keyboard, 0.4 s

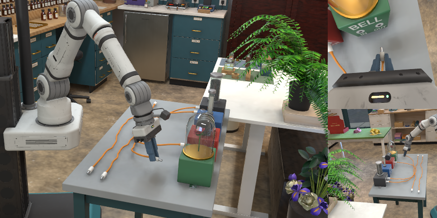R 3 631 1153, 28 95 -13, -43 0 -90, 12. Camera 687, 2 37 93, 100 -6 0

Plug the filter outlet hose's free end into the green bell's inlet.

> d44 f7 w24 q10 x12
